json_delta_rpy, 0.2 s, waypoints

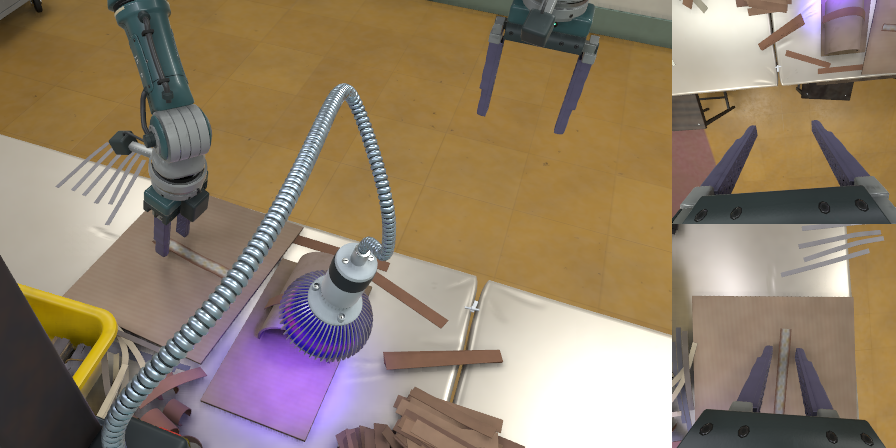R 62 -440 30, -23 -16 -96, -58 82 0, 33. L 240 -24 256, 0 0 -100, -71 -71 0, 80. Camera 699 -475 710, -62 28 -73, 40 92 1

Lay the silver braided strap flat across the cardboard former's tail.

{"right": {"position": {"x": 0.0, "y": 0.0, "z": -7.0}}, "left": {"position": {"x": -0.1, "y": 0.0, "z": -0.1}}}
